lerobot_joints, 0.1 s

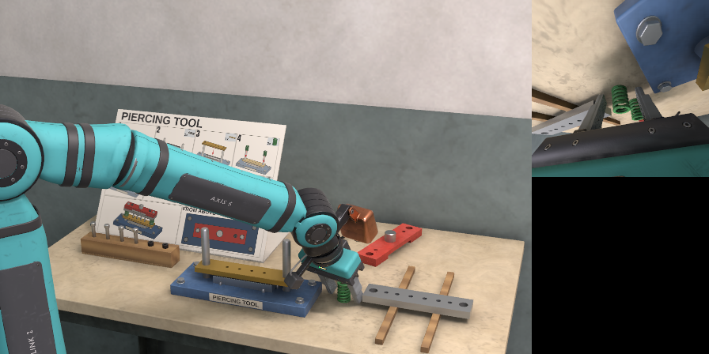R joints 40 -8 125 20 37 -38, 527 -334 19, 49 -14 -86, 27 96 0, 52. Camera -814 -769 776, 86 38 -35, 40 -92 -1
{"j1.pos": 40.4, "j2.pos": -8.4, "j3.pos": 125.0, "j4.pos": 20.5, "j5.pos": 37.2, "j6.pos": -38.1, "grip.pos": 47}

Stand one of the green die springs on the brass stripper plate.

{"j1.pos": 40.3, "j2.pos": -8.5, "j3.pos": 125.0, "j4.pos": 20.4, "j5.pos": 37.3, "j6.pos": -38.0, "grip.pos": 11}
